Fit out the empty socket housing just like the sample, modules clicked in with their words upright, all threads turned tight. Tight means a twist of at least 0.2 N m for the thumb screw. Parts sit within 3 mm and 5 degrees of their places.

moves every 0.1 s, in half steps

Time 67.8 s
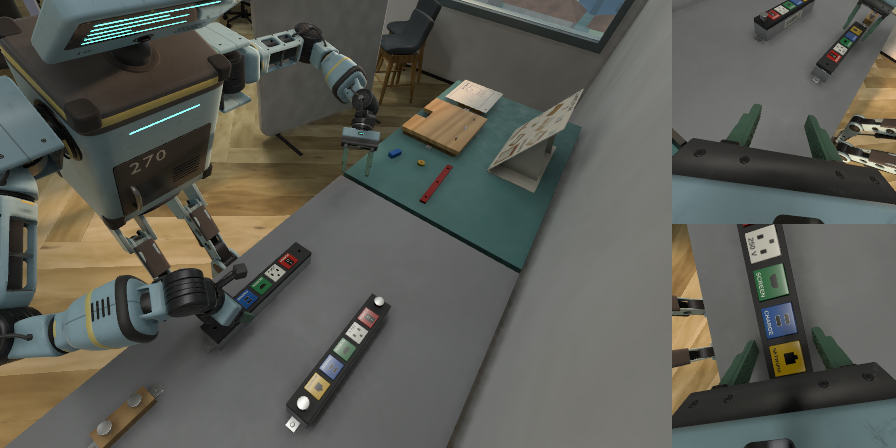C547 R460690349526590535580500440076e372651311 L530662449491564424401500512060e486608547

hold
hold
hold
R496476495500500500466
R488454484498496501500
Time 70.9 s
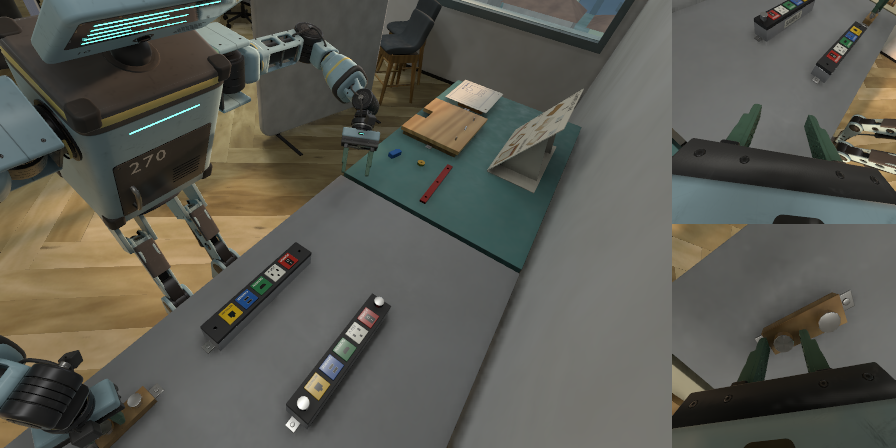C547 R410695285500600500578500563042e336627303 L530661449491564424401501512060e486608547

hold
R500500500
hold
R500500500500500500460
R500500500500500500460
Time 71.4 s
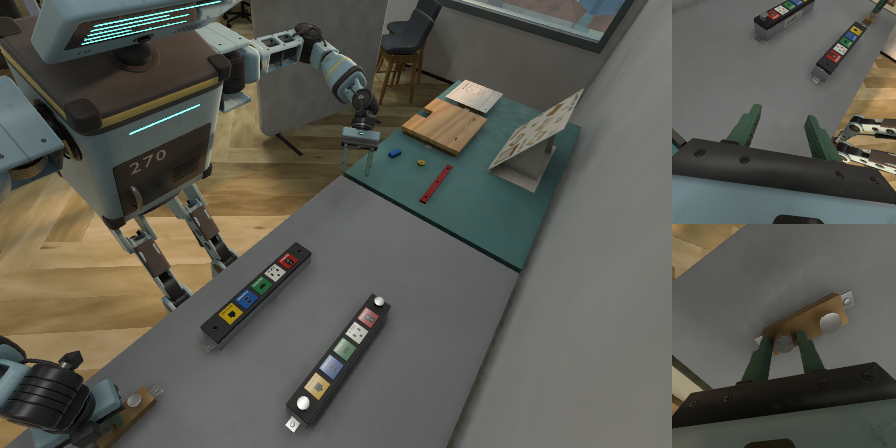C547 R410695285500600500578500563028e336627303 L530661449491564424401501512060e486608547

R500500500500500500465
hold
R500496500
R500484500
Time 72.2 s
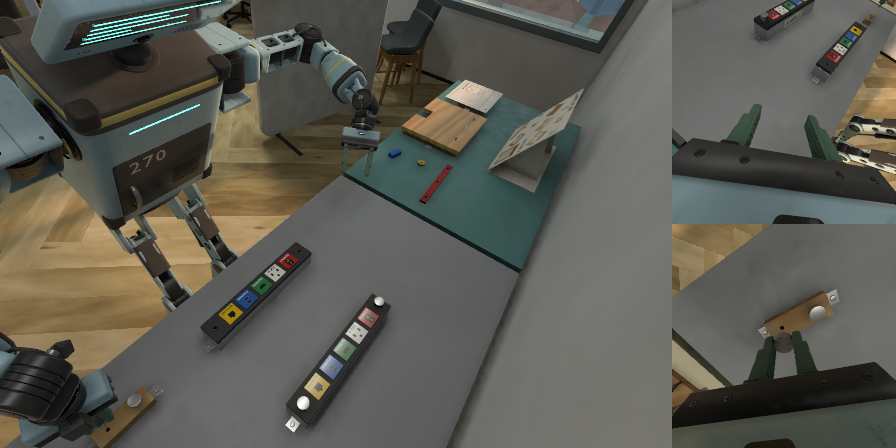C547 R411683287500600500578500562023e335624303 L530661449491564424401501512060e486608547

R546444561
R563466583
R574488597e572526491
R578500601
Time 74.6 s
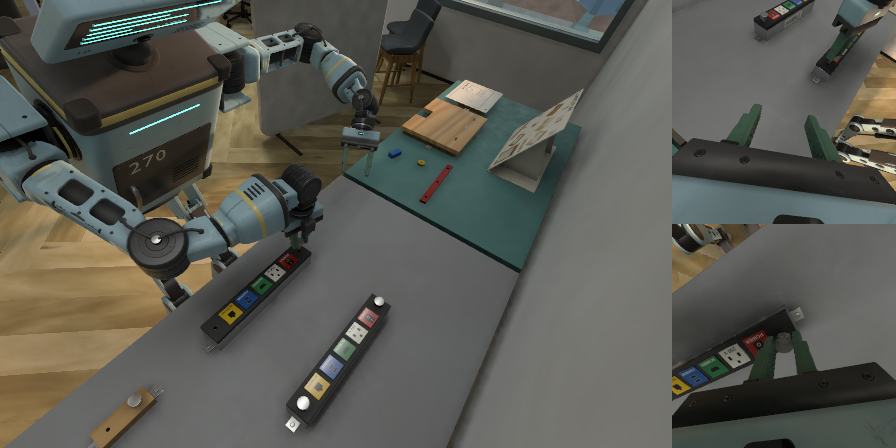C547 R493681394501600500578499562023e432631346 L530661449491564424401501512060e486608547

hold
R502502499501500502500
R502504496
R502506496501500502500
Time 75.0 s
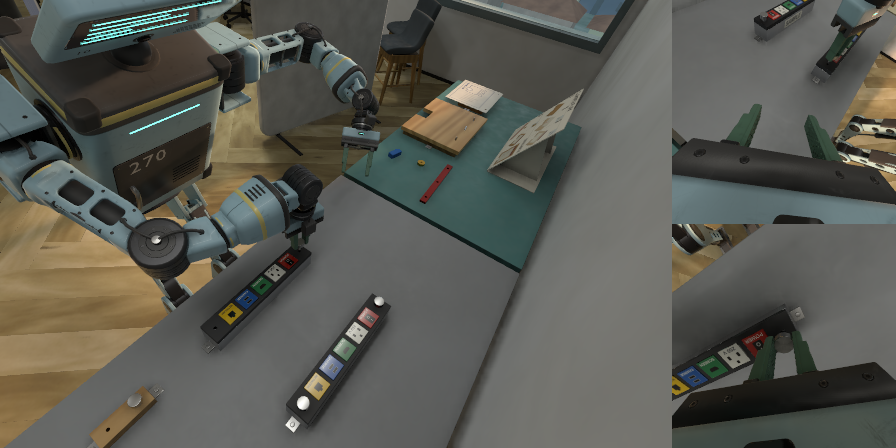C547 R494682393500600501578499562023e432631346 L530661449491564424401501512060e486608547

hold
R500502500
hold
hold
R498502501497500500500
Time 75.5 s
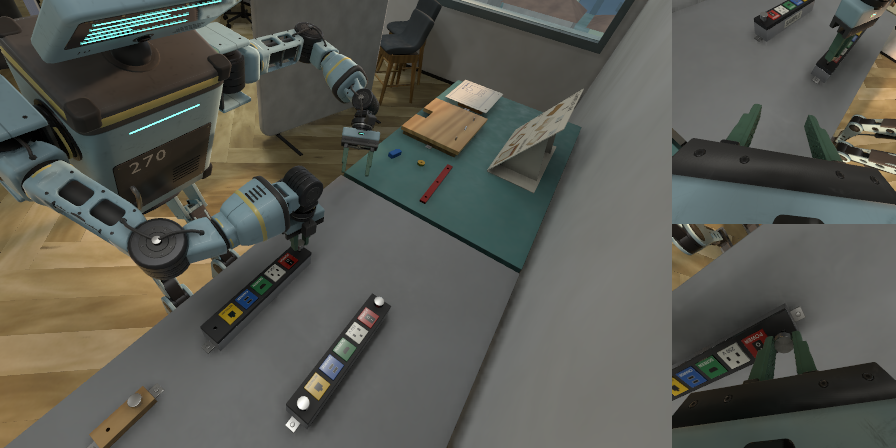C547 R494682393500600501578500562023e432631346 L530661449491564424401501512060e486608547

R498504501
R500508500
R500510500
R500512500
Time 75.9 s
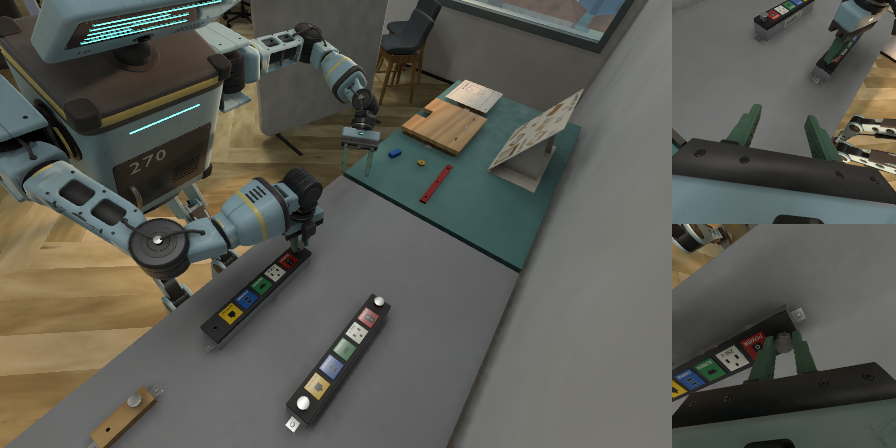C547 R493684393500600500578500562023e432632347 L530661449491564424401501512060e486608547

R500514500
R500514500
R500512500
hold
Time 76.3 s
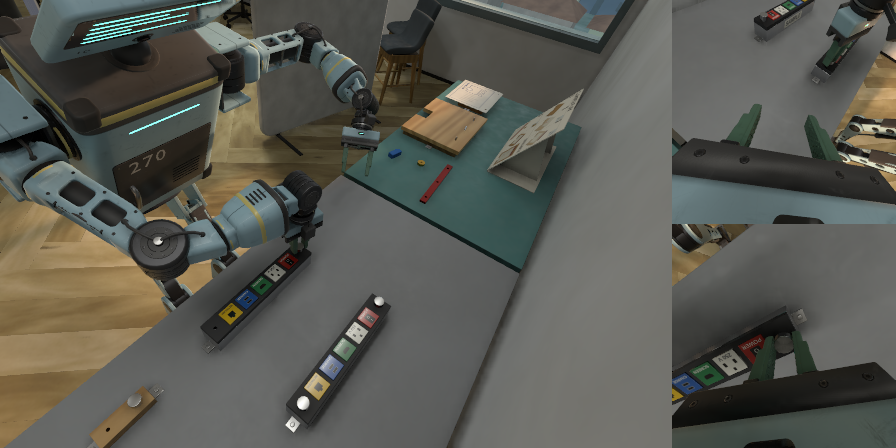C547 R493686393500600500578500562023e432633347 L530661449491564424401501512060e486608547

R502506499
hold
hold
R502508499500500500518
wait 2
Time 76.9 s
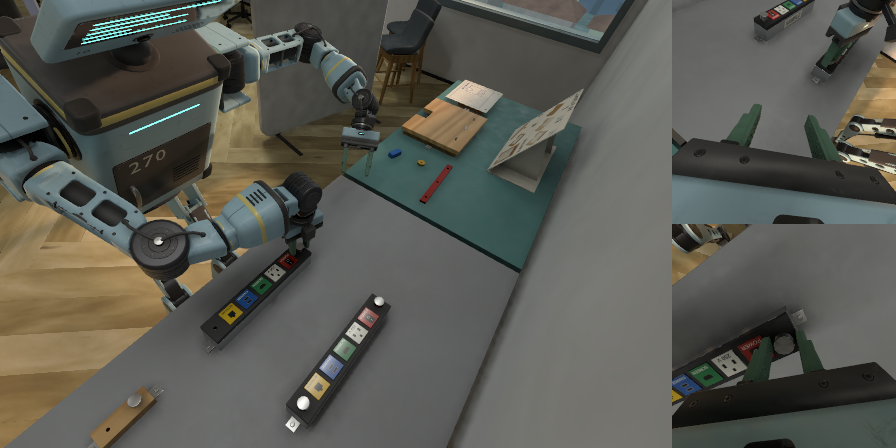C547 R493687393500600500578500563041e432633347 L530662449491564424401500512060e486608547

R500498500
hold
hold
hold
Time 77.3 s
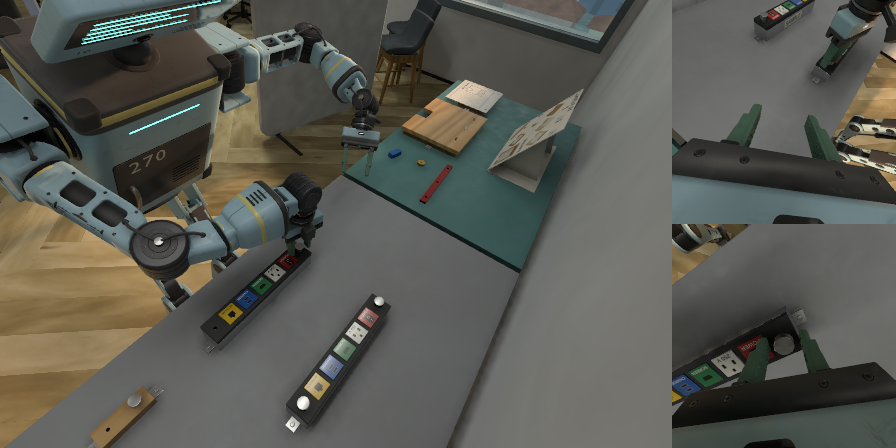C547 R493687393500600500578500563041e432633347 L530661449491564424401501512060e486608547

R496476495
R489454486e494488479
R468458456500496500500
R446476428500490500500
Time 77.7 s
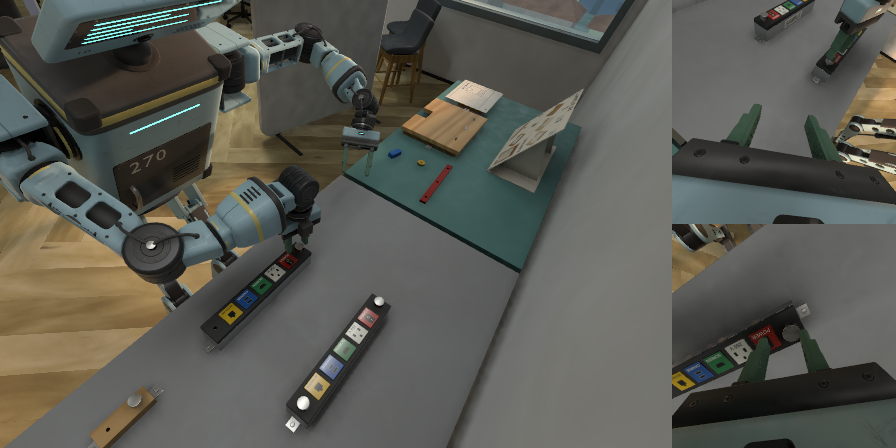C547 R490680389500600500577500563041e430632341 L531662449491564424401501512060e486608547

R431490410500488500500
R424500404500486500500
R423504403500484500500
R424504405500484500500
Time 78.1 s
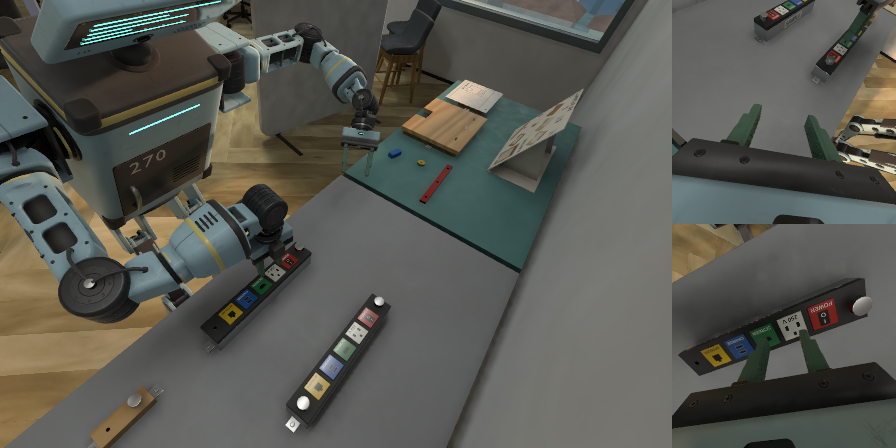C547 R474679369501600500570500571041e414632321 L530661449491564424401501512060e486608547

R424504402500484500500
R424504402501482502500
R424504405500482503500
R424504405498482501500
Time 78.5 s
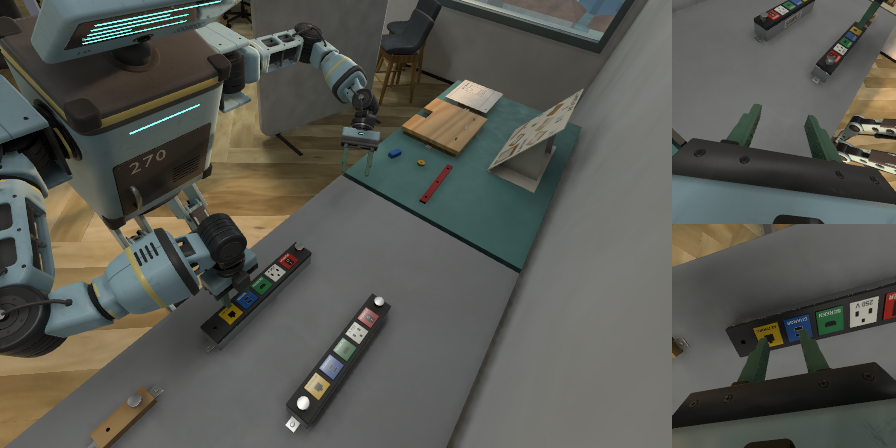C547 R460680350500600500562499579041e392630307 L530661449491564424401501512060e486608547

R426504403500482500500
R426504403500482500500
R424504405500484500500
R424504405500484500500
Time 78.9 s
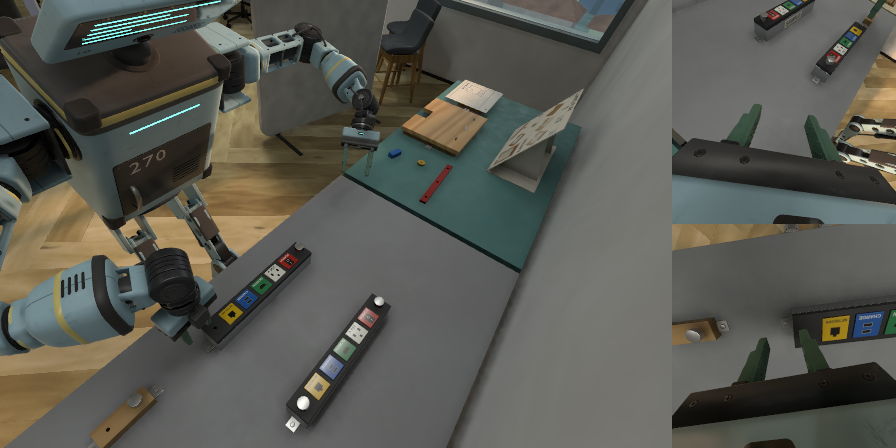C547 R443681329501600500550500586041e368626300 L530661449491564424401501512060e486608547

R426504403500484500500
R427506405500486500500
R433512413498488501500
R443520425498490501500
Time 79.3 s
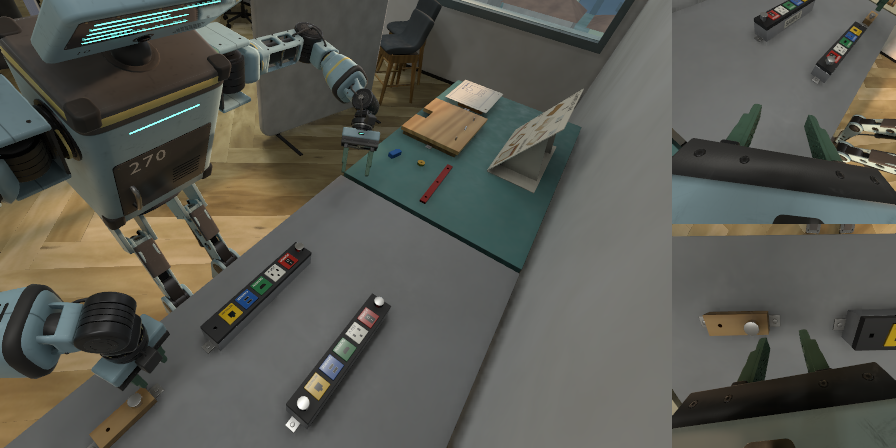C547 R425682306500600500539500592041e348622299 L530661449491564424401501512060e486608547

R458528447
R474530467500498500500
R489518483
hold
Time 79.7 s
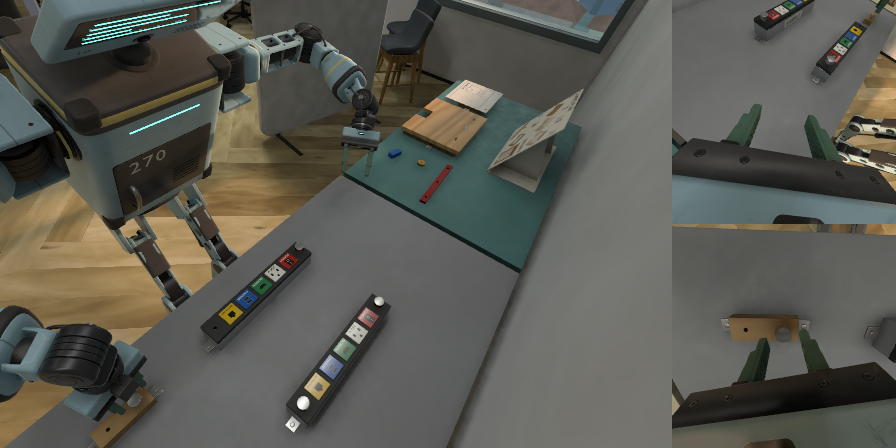C547 R418688297500600501537499593041e342621300 L530661449491564424401501512060e486608547

R500500500
hold
R500502500
R500512500
R501522502
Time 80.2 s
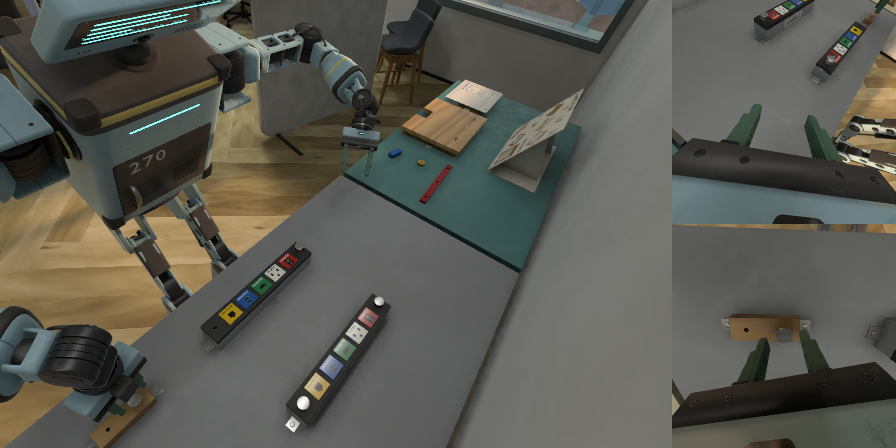C547 R418689297500600500537500593041e342622300 L530661449491564424401501512060e486608547

R501526502498498501500
R500524500
R502520499500500500500
R502514499
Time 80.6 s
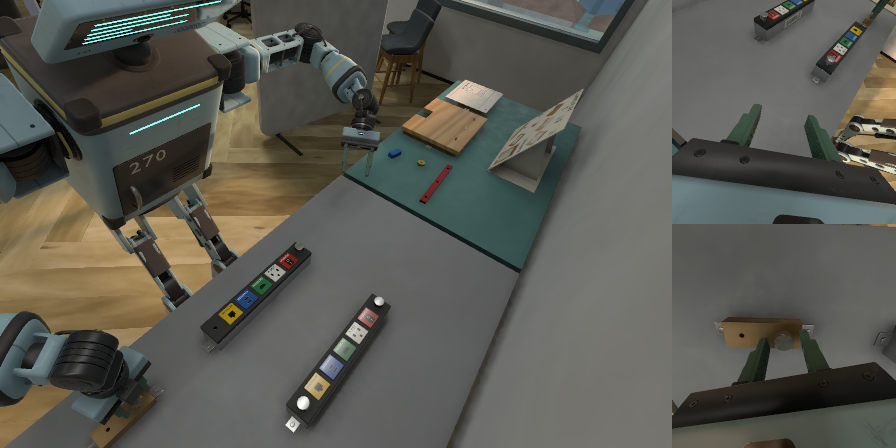C547 R419694297500600500536500593041e343623300 L530661449491564424401501512060e486608547

R500508500
hold
hold
hold
R500500500500500500460 L500500500500500500480
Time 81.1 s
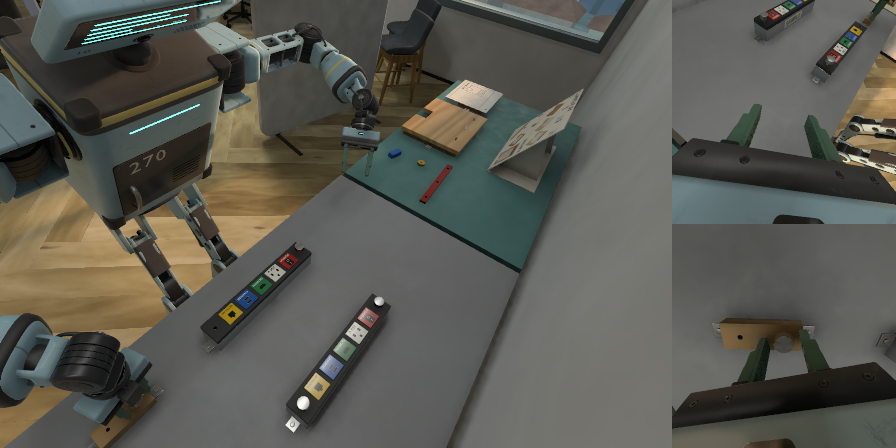C547 R419695297500600500536500593041e343624300 L530661449491564424401501512060e486608547

R500500500500500500460
R500500500500500500461
hold
hold
hold
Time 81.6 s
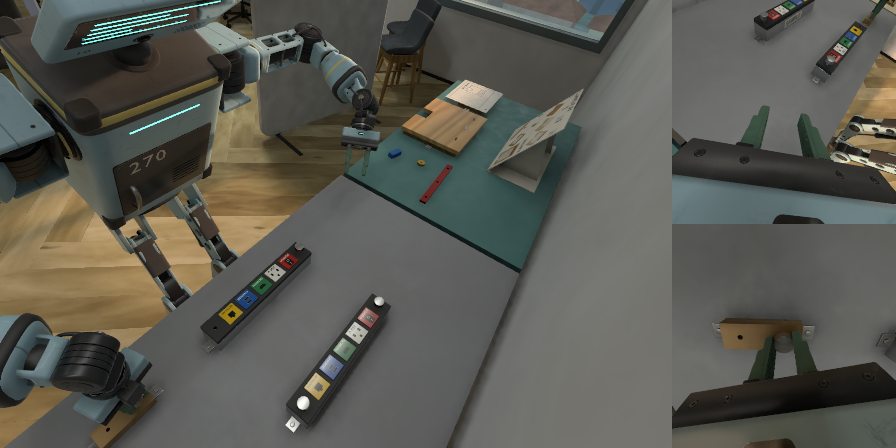C547 R419695297500600500536500593023e343624300 L530661449491564424401501512040e486608547

R500490500 L495502491503492500500
R500474500 L489508476508478501500
R500464500 L484508467511468501500
R500464500 L484506467510466500500
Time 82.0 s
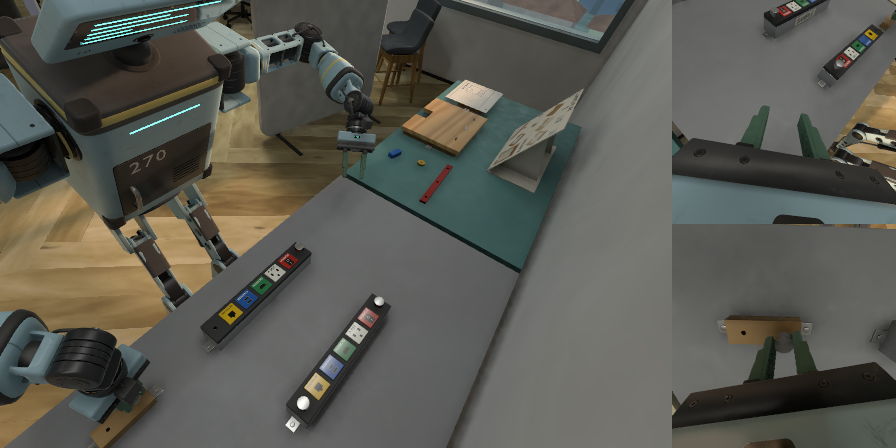C547 R419690297500600500536500593023e342622300 L528663445501568427400500498040e486608547

R501468502500498500500 L486506470511466501500
R501468502 L488508472511466501500
R509468511500494500500 L486508473512464503500
R519468523500488500500 L486506473512462503500
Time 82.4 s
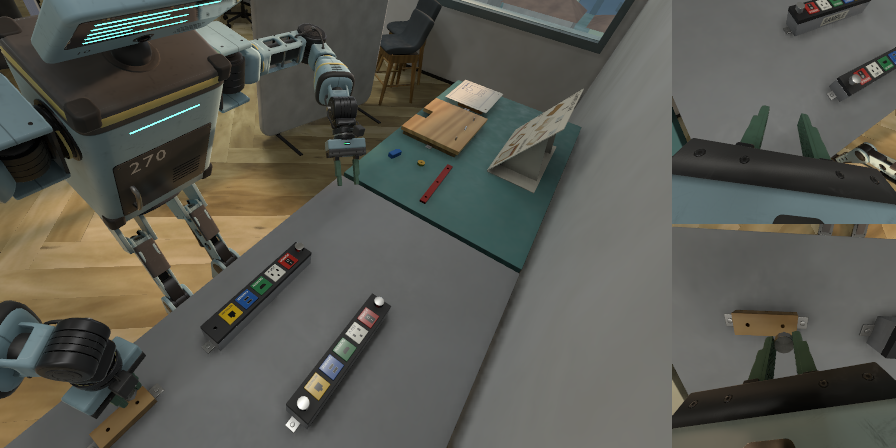C547 R419683298500600500534500594023e342621300 L525664439518575436404500473040e490608545

R525468531500486500500 L489506473511460504500
R529468533500484500500e528492493 L489508476512458506500
R540478547500478500500 L486508473513452507500e555502438
R555490566500470500500 L481508467513442510500e566508416
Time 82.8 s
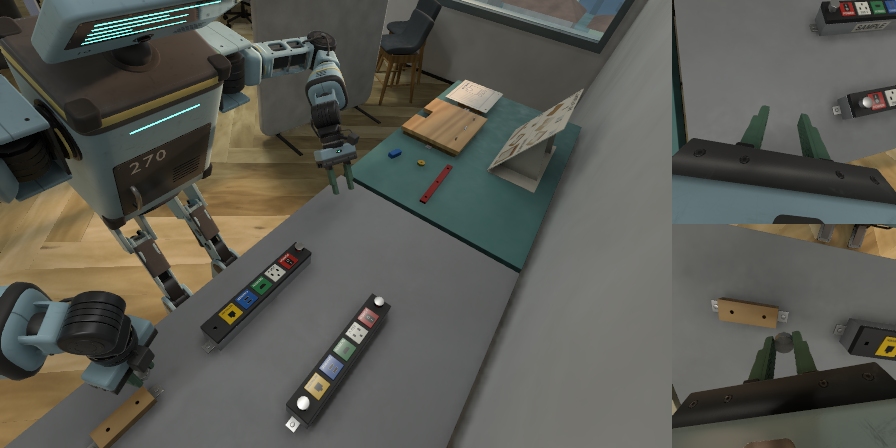C547 R426677307500600500521500598023e349620298 L522666433532581452417500445040e499609535

R566498580500464500500 L477508462514434514500e573510393
R575502588500460500500 L470514462515428522500
R574502590500462500500 L469510461513426523500
R568506582502468499500 L465512459511424524500e545508367
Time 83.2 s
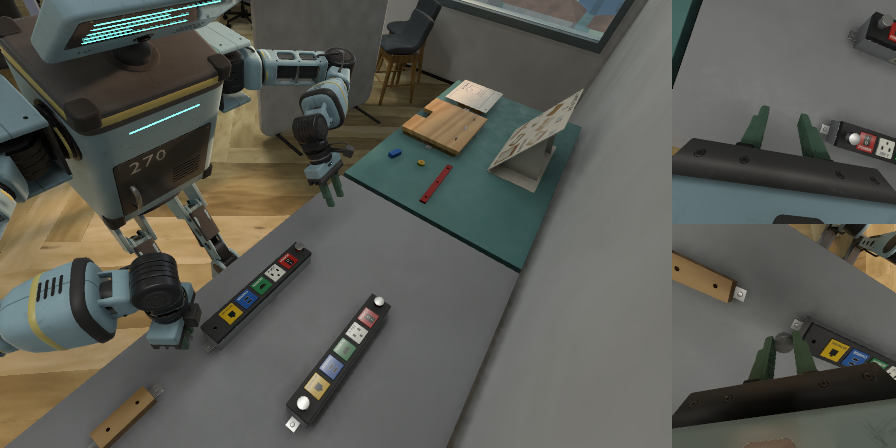C547 R442677325500600499493501600023e369624299 L516668424538590480455499411040e514612510

R553512563502478499500 L464512457509424524500e533500377
R531522539500488500500 L462510456504424525500e519502395
R515524519 L458512454501424527500e509512411
L456510448496426527500
